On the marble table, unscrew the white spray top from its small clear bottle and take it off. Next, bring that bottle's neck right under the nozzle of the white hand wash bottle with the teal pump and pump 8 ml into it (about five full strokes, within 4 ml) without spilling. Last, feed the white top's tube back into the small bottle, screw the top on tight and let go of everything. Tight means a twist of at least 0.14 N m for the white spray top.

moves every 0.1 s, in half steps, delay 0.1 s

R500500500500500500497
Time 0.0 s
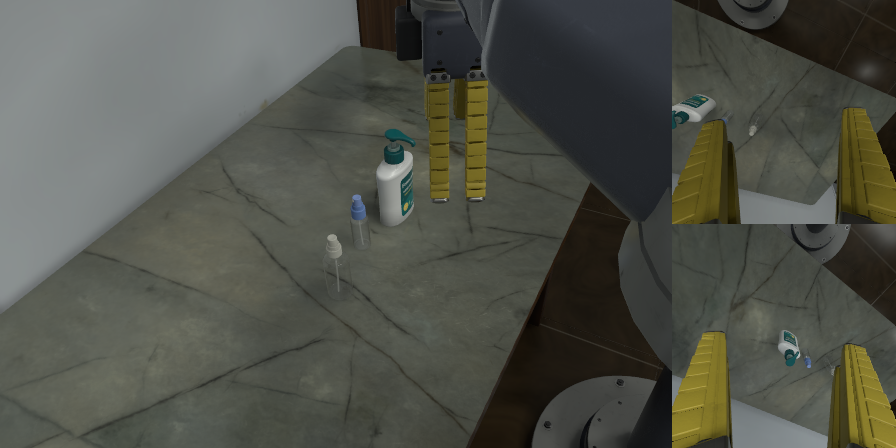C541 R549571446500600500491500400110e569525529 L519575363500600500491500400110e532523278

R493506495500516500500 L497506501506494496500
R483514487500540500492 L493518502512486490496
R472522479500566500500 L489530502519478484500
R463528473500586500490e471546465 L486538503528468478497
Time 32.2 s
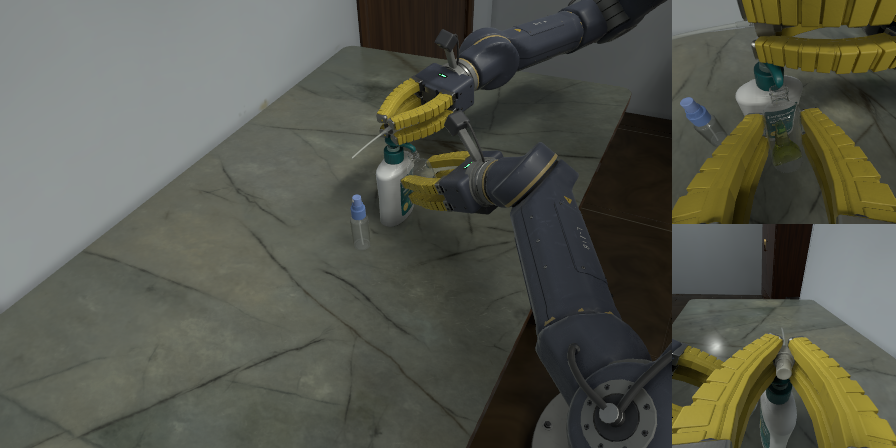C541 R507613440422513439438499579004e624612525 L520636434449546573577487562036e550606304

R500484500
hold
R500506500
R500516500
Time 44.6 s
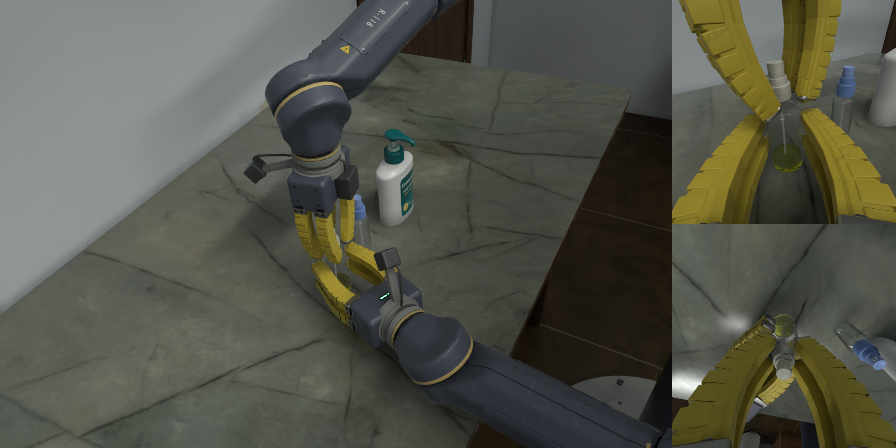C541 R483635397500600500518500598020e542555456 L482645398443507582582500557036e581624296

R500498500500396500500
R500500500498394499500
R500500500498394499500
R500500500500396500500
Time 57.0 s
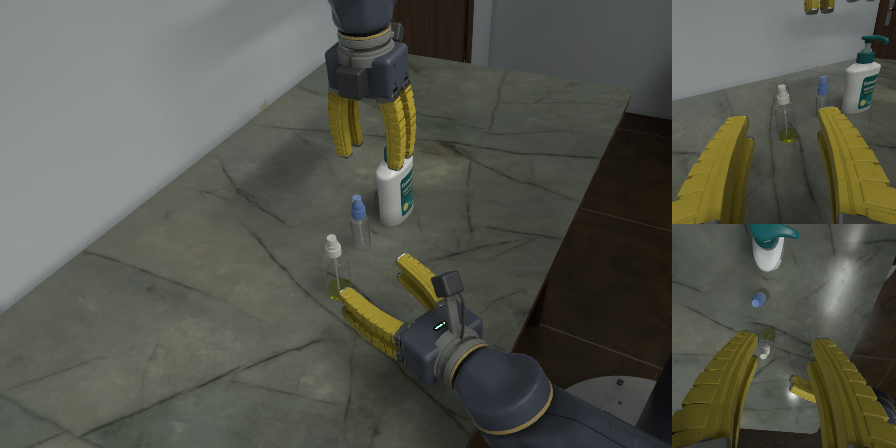C541 R501604410500600500586500448058e545549484 L497634376444507582583501556073e595616272

hold
hold
hold
hold
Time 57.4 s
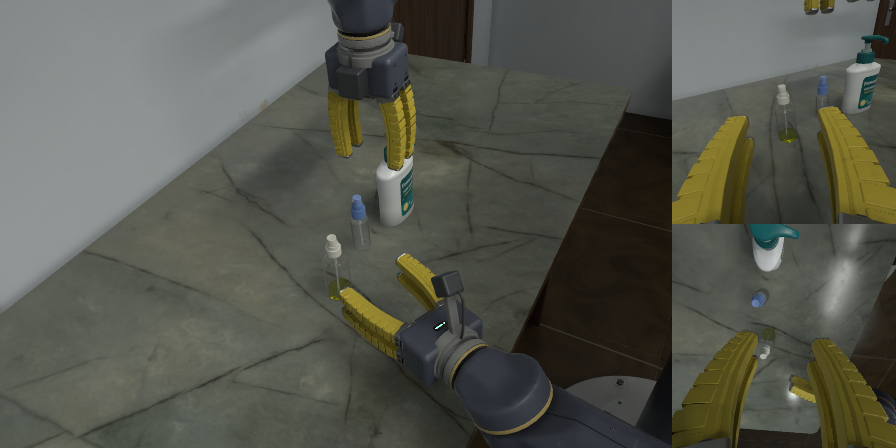C541 R501604410500600500586500448058e545549484 L497634376444507582583501556073e595616272

hold
hold
hold
hold
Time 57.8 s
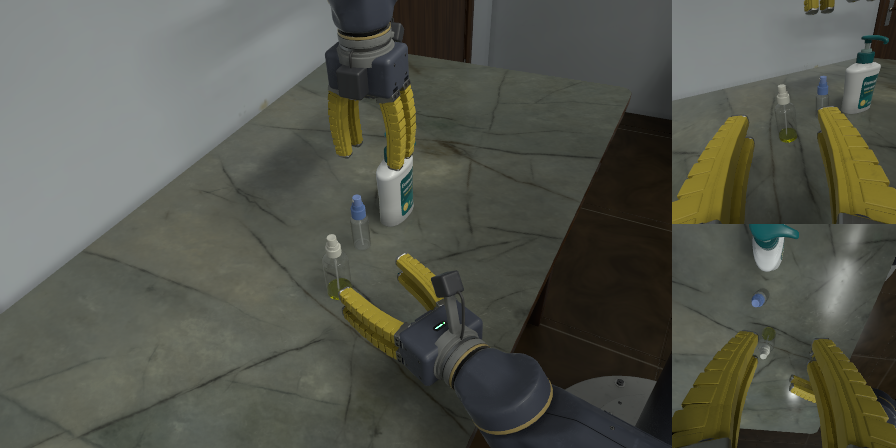C541 R501604410500600500586500448058e545549484 L497634376444507582583501556073e595616272

done
